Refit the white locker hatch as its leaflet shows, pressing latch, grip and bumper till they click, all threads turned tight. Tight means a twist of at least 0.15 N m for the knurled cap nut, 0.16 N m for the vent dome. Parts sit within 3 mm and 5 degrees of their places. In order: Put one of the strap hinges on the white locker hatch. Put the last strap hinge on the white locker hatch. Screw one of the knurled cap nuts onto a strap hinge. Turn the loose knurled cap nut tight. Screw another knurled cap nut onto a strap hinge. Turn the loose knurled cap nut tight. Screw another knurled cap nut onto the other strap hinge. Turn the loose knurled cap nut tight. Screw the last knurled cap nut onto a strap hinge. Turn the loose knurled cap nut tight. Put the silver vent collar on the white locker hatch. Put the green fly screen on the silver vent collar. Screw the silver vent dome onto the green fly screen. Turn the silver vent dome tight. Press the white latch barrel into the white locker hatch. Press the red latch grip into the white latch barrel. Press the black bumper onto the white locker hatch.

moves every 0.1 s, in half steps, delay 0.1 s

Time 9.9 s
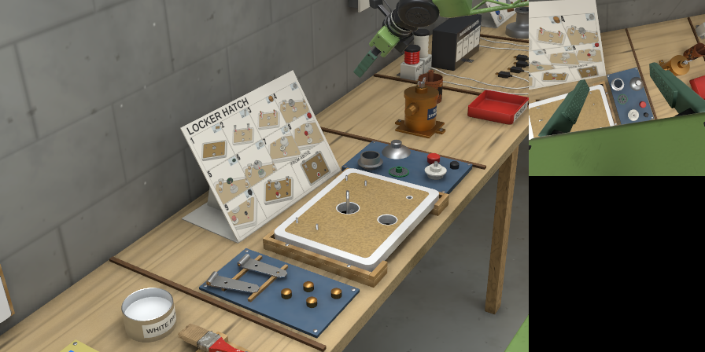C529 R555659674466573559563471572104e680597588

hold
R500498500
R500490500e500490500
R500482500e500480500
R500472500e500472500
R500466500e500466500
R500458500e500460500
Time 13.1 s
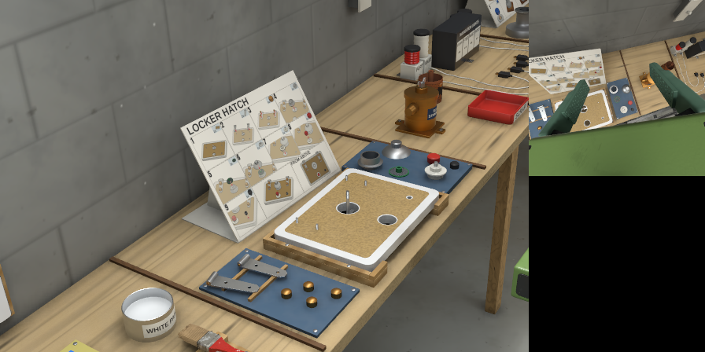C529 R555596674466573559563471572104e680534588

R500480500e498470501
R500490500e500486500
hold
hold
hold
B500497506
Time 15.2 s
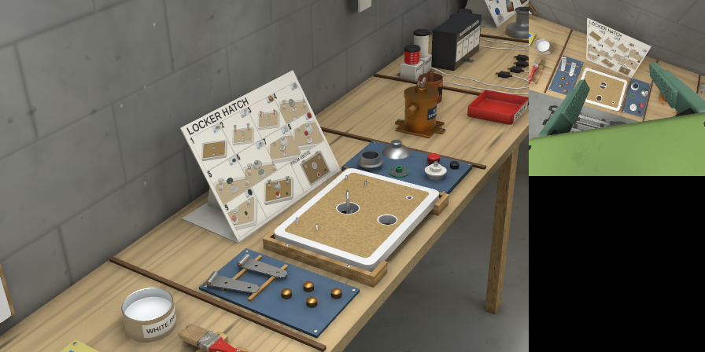C529 R559593625438573527508471595104e712530631

B484477547
B486483537
B489488526
B494493514
hold
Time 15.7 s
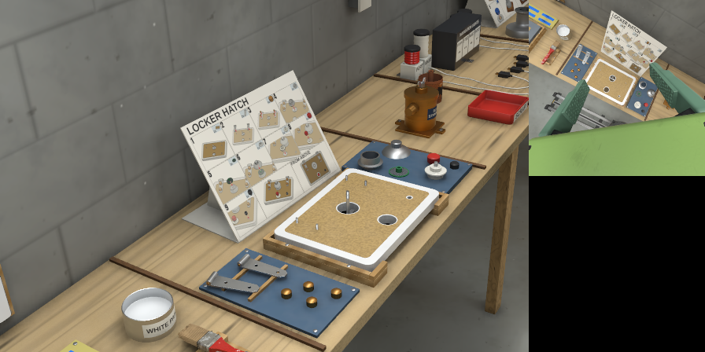C529 R569592612434573518494471596104e718530639

hold
hold
hold
hold
R484524494498502501500
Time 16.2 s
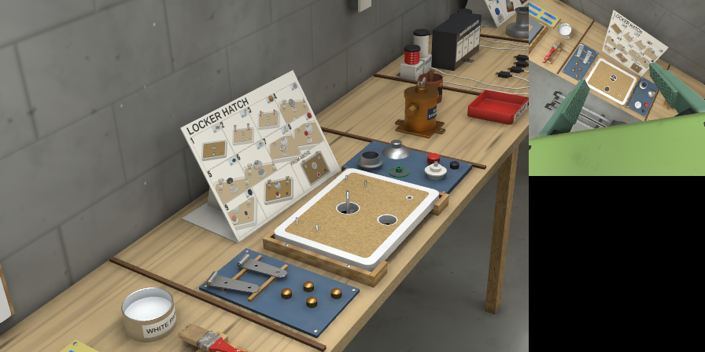C529 R568593612434573518493471596104e718530639

R465550488498504501500
R449572482498506504500
R445582479498508504500
R441588477496510505500
R437592475496510505500
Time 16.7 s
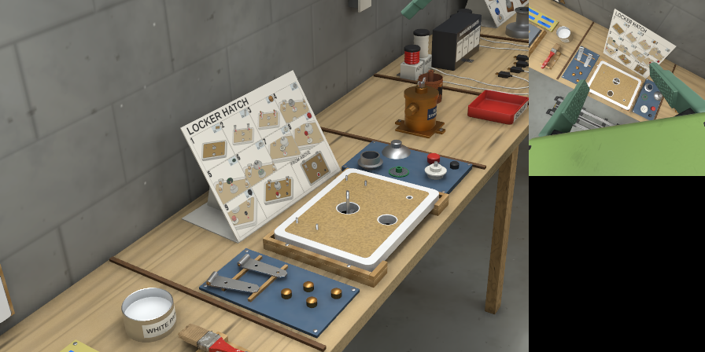C529 R558609608434572520499473596104e701530633

R439590478495512506500
R439588478495512506500
R439590478495512506500
R439590478496512508460
R439588478496514508460
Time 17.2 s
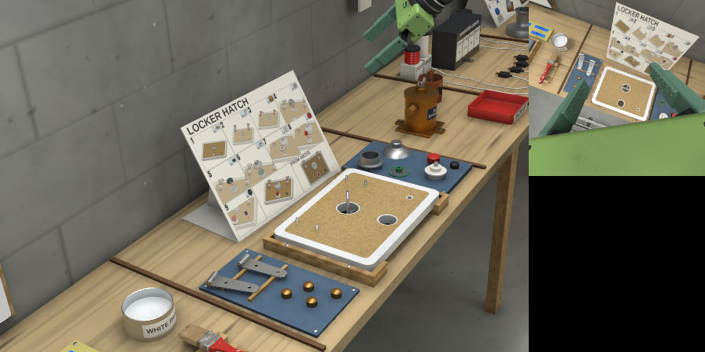C529 R541634601432569524512478597104e675535622

R438590477495514506460
R438590477495514506467
R439588478494514509500
R439588478494514509500
R439590478495514506500
